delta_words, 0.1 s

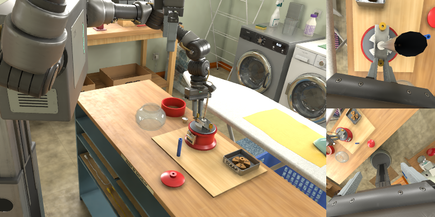R 35 248 824, 0 100 0, 7 0 -100, 110. L 211 697 1226, 9 98 -20, -91 0 -41, 16. Base. Camera 828, 4 49 87, 100 -8 0

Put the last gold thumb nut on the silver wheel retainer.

R right 0 L right 1 cw 9 close 4 B500500500
